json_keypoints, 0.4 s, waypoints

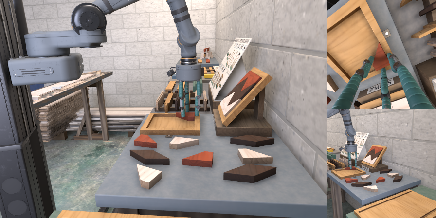R 563 -23 37, 0 0 -100, 14 99 0, 50. Base. Camera 230 -943 338, 23 93 -28, 97 -25 -4
{"arm": {"points": [563.8, -22.7, 156.7, 558.5, -57.8, 36.9, 568.4, 11.7, 36.6]}, "base": [0.0, 0.0, 0.000]}

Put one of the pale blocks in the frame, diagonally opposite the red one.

{"arm": {"points": [563.6, -21.8, 159.0, 557.9, -62.7, 39.1, 569.4, 18.5, 38.9]}, "base": [0.0, -0.1, 0.000]}
